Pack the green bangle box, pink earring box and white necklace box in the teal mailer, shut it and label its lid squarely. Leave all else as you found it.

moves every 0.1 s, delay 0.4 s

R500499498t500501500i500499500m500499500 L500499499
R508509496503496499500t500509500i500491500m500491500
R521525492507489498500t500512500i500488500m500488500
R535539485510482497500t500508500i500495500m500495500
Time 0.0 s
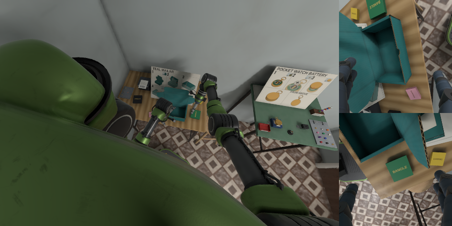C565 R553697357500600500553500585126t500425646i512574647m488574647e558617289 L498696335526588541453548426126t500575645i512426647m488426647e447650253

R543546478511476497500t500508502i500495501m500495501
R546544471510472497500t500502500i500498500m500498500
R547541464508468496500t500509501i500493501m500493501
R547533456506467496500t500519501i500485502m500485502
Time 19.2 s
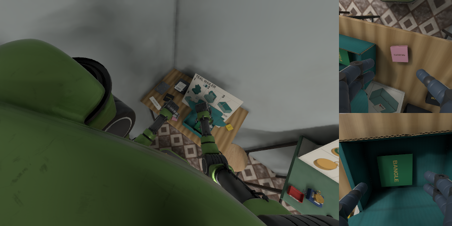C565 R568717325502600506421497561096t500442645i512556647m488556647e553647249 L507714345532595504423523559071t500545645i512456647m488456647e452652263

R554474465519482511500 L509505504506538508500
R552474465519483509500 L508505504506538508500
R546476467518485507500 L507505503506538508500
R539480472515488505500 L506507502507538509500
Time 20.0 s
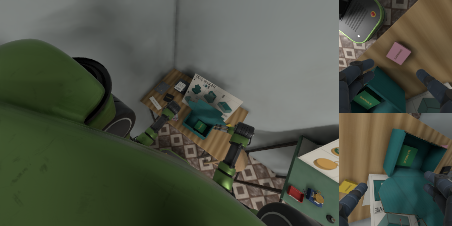C565 R598696306467585541411458517096t500442645i512556647m488556647e553653215 L512718348510599495502505600071t500545645i512456647m488456647e453653266

L500527499
L499515499
R499500499
hold
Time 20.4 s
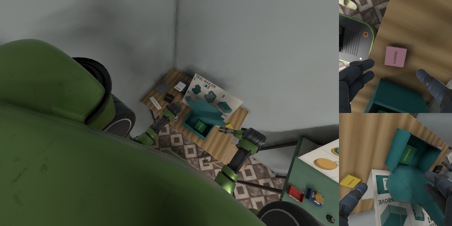C565 R602694304465583544411456512096t500442645i512556647m488556647e552653215 L514724348500600500535500594072t500545645i512456647m488456647e453653267

hold
hold
hold
hold
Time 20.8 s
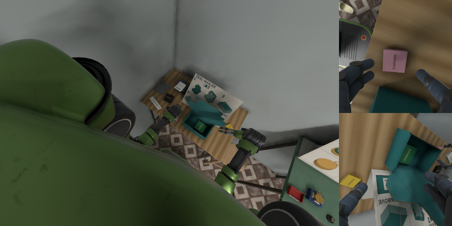C565 R602694304465583544411456512096t500442645i512556647m488556647e552653214 L514728348500600500536500593072t500545645i512456647m488456647e453653267

R499500500
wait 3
L497511499t500496500i500504500m500504500
L496522499499500500500i500502500m500502500
L496528499t500497500i500503500m500503500
L498526499t500496500i500503500m500503500
L499517499t500491499i500507499m500507499
Lt500501500i500501500m500501500
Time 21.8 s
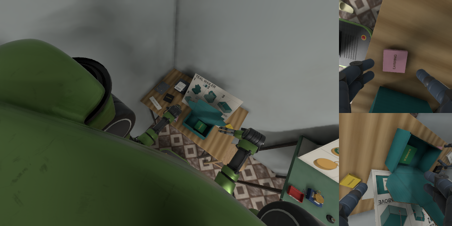C565 R602694304465583544411456512096t500442645i512556647m488556647e552653215 L513729348500600500536500593071t500544645i512456647m488456647e453653267

Lt500503500
hold
hold
hold
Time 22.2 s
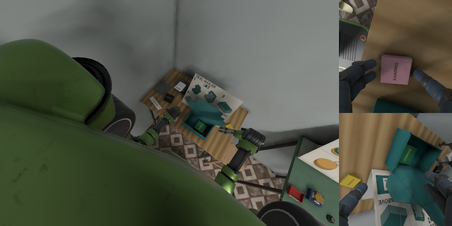C565 R602694304465583544411456512096t500442645i512556647m488556647e552653214 L513738348500600499536501593057t500537645i512462646m488462646e455653268

Lt500491500i500509500m500509500
Lt500488500i500512500m500512500
Lt500488500i500512500m500512500
Lt500497499i500503499m500503499
Lt500494499i500504499m500504499
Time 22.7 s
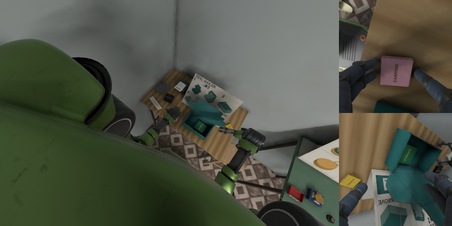C565 R602694304465583544411456512096t500442645i512556647m488556647e552653214 L513738348500600500536500593063t500541645i512460647m488460647e455653269

Lt500488497i500508498m500508498
Lt500487497i500509498m500509498
Lt500487497i500511498m500511498
hold
Li500512498m500512498
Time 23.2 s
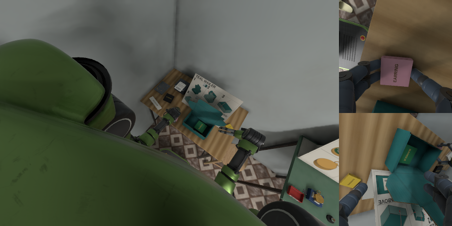C565 R602694304465583544411456512096t500442645i512556647m488556647e552653214 L513738348500600500536500593046t500532645i512469647m488469647e455653269

L499492499
L499479499
L501463498501501500500
L504448497501502500500
L515444493502505499500
L530449486502508499500
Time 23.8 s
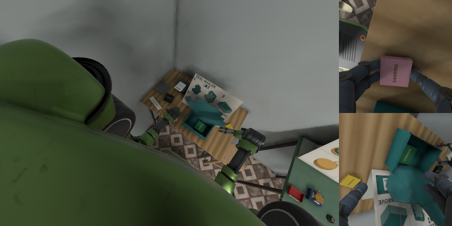C565 R602694304465583544411456512096t500442645i512556647m488556647e552653214 L513737348500600500536500593044t500531645i512469647m488469647e454653268

L545460479502512498500
L555471475503514498500
L560479473503515497500
L562485471503514497500
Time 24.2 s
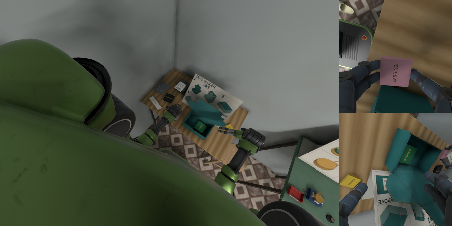C565 R602694304465583544411456512096t500442645i512556647m488556647e552653214 L514723347500600501538499592044t500531645i512469647m488469647e452652265

L558494479502513497500
R499499499 L550507493502510498500
L535513504502507499500
L520510506
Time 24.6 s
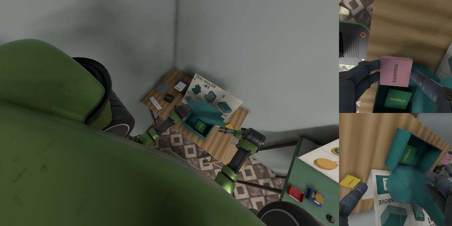C565 R602694304465583544411456512096t500442645i512556647m488556647e552653215 L533711339503600505553494585044t500531645i512469647m488469647e454653270

hold
hold
hold
hold
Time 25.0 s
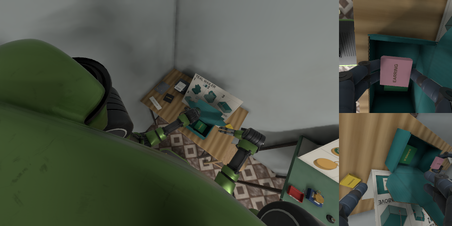C565 R601694304465583544411456512096t500442645i512556647m488556647e552653215 L548712336505600507561492578044t500531645i512469647m488469647e460653275

L501515503496500502500
L502530505493500504500
L503543506493500505500
L502546503
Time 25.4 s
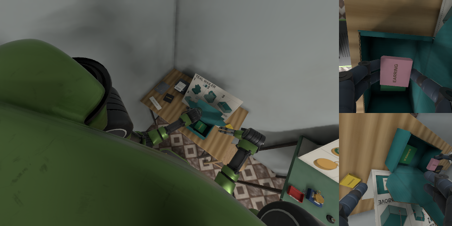C565 R601694304465583544411456512096t500442645i512556647m488556647e552653214 L550713337505600507562491578044t500531645i512469647m488469647e462653276

L500541501
L499534499
L498526499
L499519499
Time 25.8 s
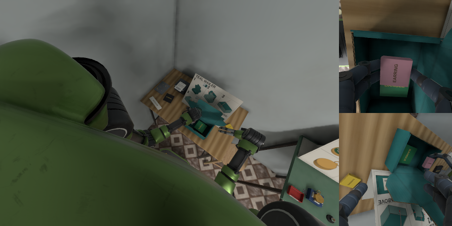C565 R601694304465583544411456512096t500442645i512556647m488556647e552653214 L551723339501600501563499578044t500531645i512469647m488469647e468653280

L499512499
hold
hold
hold
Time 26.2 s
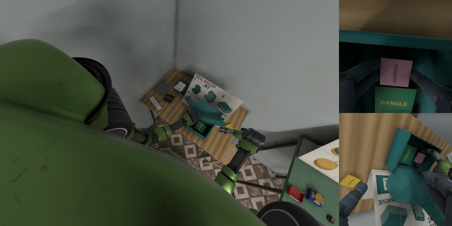C565 R601694304465583544411456512096t500442645i512556647m488556647e552653214 L551734339500600500563500578044t500531645i512469647m488469647e470652281

hold
Lt500494499i500506499m500506499
Lt500501500i500501500m500501500
Lt500501500i500498500m500498500
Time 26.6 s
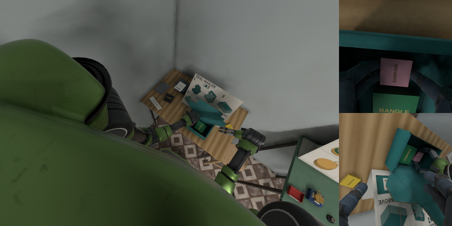C565 R601694304465583544411456512096t500442645i512556647m488556647e552653214 L551737339501600500563499578044t500531645i512469647m488469647e471652281

Lt500502500i500497500m500497500
Lt500503500i500496500m500496500
Lt500504500i500496500m500496500
Lt500503500
hold
L500491500
L500477500
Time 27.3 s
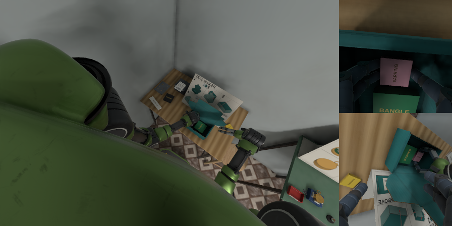C565 R601694304465583544411456512096t500442645i512556647m488556647e552653214 L551737339501600500563499578050t500534645i512467647m488467647e471652281

L499459499
L498445498502500498500t500501501
L494440497504495496500
L487445497504487494500t500501500
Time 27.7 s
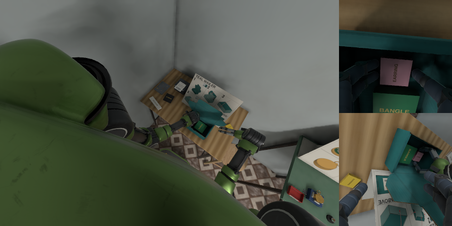C565 R601694304465583544411456512096t500442645i512556647m488556647e552653214 L551737339501600500563499578056t500537645i512464647m488464647e470652281

L480455500502477494500
L474468505499469495500
L469480511496464496500
L464490517495462497500
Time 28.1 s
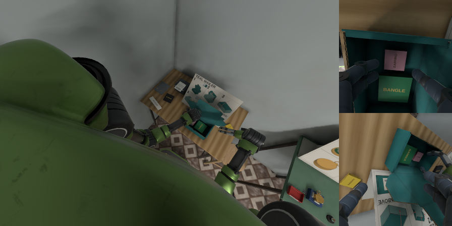C565 R601694304465583544411456512096t500442645i512556647m488556647e552653214 L550719338503600503561495579057t500538646i512464647m488464647e463653277

L460497522496461498500
L456502525496461498500
L454504527497461499500
L453504528497461499500
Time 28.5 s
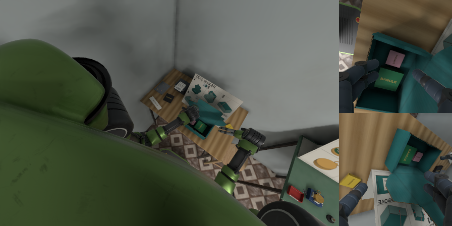C565 R601694304465583544411456512096t500442645i512556647m488556647e552653215 L542708340508600504530494595057t500538645i512464647m488464647e459653274

L454504527497461499500
L455503527498461499500
L457503526499461499500
L457503525500461499500
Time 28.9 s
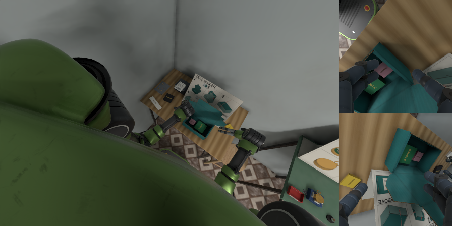C565 R601694304465583544411456512096t500442645i512556647m488556647e552653214 L530709348510599503491498600057t500538645i512464647m488464647e459653274

L457503524500461499500
L457504524499461499500
L456504524499461499500
L455504524498461499500
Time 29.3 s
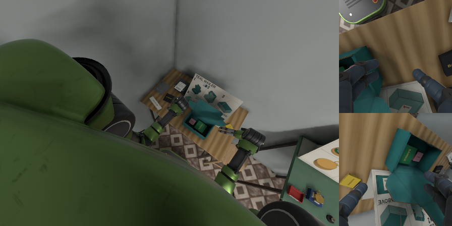C565 R601694304465583544411456512096t500442645i512556647m488556647e552653214 L513710358511599505444502583057t500538645i512464647m488464647e461653276

L454504524499461500500
L454503523499461500500
L455502523500461500500
L457502522500461499500
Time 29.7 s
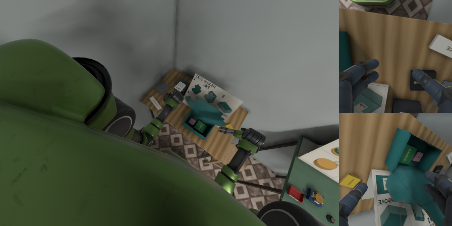C565 R601694304465583544411456512096t500442645i512556647m488556647e552653214 L501711365510599508416504554057t500538645i512464647m488464647e463653279

L461504522500461499500
L465508520500461499500
L470514516500461499500
L474520513499462499500
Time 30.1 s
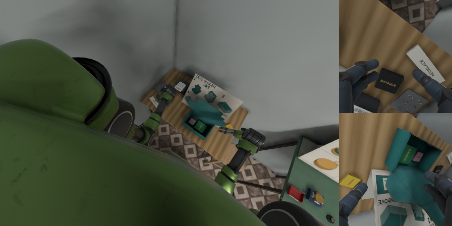C565 R601694304465583544411456512096t500442645i512556647m488556647e552653214 L485713373507599510401506512057t500538645i512464647m488464647e465652286

L481527509495468500500
L489534506489479501500
L495532503487490501500
L498521500490497501500
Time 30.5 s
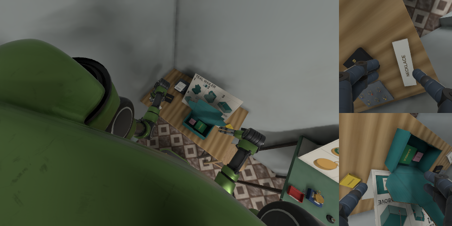C565 R601694304465583544411456512096t500442645i512556647m488556647e552653214 L472716381503599513408508462057t500538645i512464647m488464647e466650298

hold
hold
hold
hold
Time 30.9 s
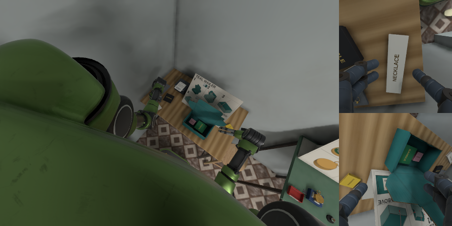C565 R601694304465583544411456512096t500442645i512556647m488556647e552653214 L468727383500600502419501441057t500538645i512464647m488464647e467645312

hold
hold
L494499510t500503500i500496500m500496500
L488499518
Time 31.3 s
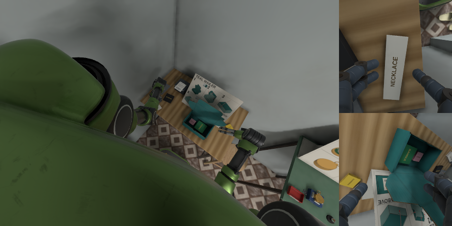C565 R601694304465583544411456512096t500442645i512556647m488556647e552653214 L468728382500600500419500441057t500538645i512464647m488464647e467645312

L488498518
L492499510
L497499503
hold
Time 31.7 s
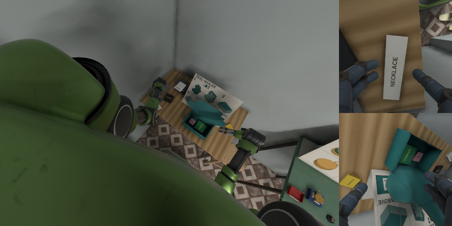C565 R601694304465583544411456512096t500442645i512556647m488556647e552653214 L468728383500600500419499441058t500538645i512463647m488463647e467644313

hold
hold
hold
hold
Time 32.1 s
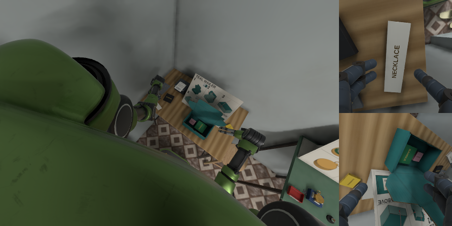C565 R601694304465583544411456512096t500442645i512556647m488556647e552653214 L465728387500600499419499441063t500541645i512460647m488460647e467642318

L501499499
hold
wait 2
L499511498501499499500t500496500i500504500m500504500
L499522498i500503500m500503500
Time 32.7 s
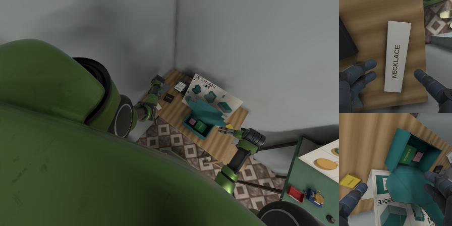C565 R601694304465583544411456512096t500442645i512556647m488556647e552653214 L465728388500600500419499441063t500541645i512460647m488460647e467642318

L499528498t500497500i500503500m500503500
L499525499t500496500i500503500m500503500
L500516499t500499500i500501500m500501500
L500507499
Lt500501500
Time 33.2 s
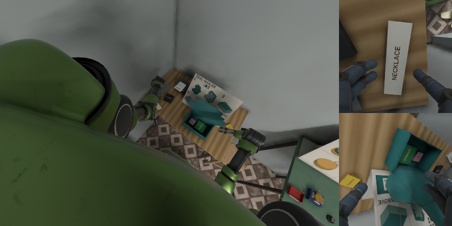C565 R601694304465583544411456512096t500442645i512556647m488556647e552653214 L465732388500600500420500441058t500538645i512463647m488463647e467640321

hold
hold
Lt500492500i500509500m500509500
Lt500488500i500512500m500512500
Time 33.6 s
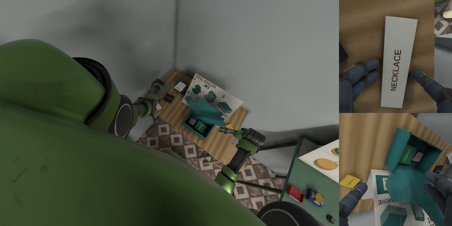C565 R601694304465583544411456512096t500442645i512556647m488556647e552653214 L465738387501600500420501440055t500536645i512464647m488464647e467639323

Lt500488500i500512500m500512500
Lt500497499i500503499m500503499
Lt500494498i500505498m500505498
Lt500489496i500508497m500509497
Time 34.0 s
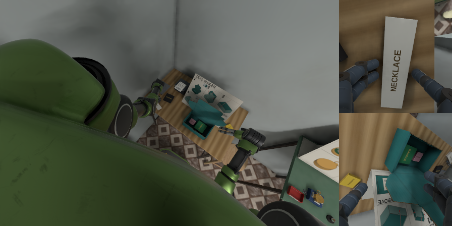C565 R601694304465583544411456512096t500442645i512556647m488556647e552653214 L465738388501600500420501440048t500533645i512467647m488467647e467639324

Lt500487496i500509497
Li500510498m500510498
Lt500488497
hold
L500492499
